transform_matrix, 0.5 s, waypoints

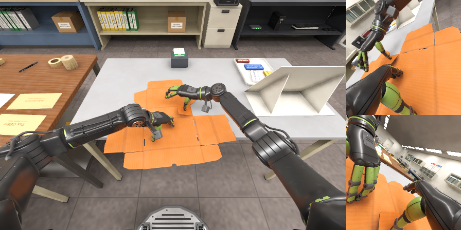R 625 -15 836, 19 47 -86, 33 80 50, 96, tips 15 -14 121, 21 102 125, 4 107 125, -12 106 121, -28 104 102. L 471 45 797, 1 0 -100, -69 72 -1, 96, tips 15 12 123, 21 -106 124, 4 -106 125, -13 -107 122, -28 -103 103. Base. Head 0 50. Camera 99 1 1364, 64 0 -77, 0 -100 0
right matrix: -0.926 0.326 0.192 0.625 0.378 0.800 0.465 -0.015 -0.002 0.503 -0.864 0.836; gripper: 0.096; thumb: 0.015 -0.014 0.121; index: 0.021 0.102 0.125; middle: 0.004 0.107 0.125; ring: -0.012 0.106 0.121; little: -0.028 0.104 0.102
left matrix: -0.720 -0.694 0.006 0.471 -0.694 0.720 -0.001 0.045 -0.004 -0.005 -1.000 0.797; gripper: 0.096; thumb: 0.015 0.012 0.123; index: 0.021 -0.106 0.124; middle: 0.004 -0.106 0.125; ring: -0.013 -0.107 0.122; little: -0.028 -0.103 0.103
base: 0.000 0.000 0.000
head: 0.000 0.874

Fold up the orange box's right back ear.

right matrix: -0.939 0.293 0.181 0.628 0.344 0.806 0.481 -0.032 -0.005 0.514 -0.858 0.867; thumb: 0.015 -0.016 0.120; index: 0.021 0.106 0.124; middle: 0.004 0.106 0.125; ring: -0.012 0.107 0.121
left matrix: -0.719 -0.695 -0.010 0.470 -0.695 0.719 0.013 0.047 -0.002 0.016 -1.000 0.792; index: 0.021 -0.105 0.124; middle: 0.003 -0.108 0.125; ring: -0.012 -0.107 0.122; little: -0.028 -0.105 0.102
head: 0.002 0.873
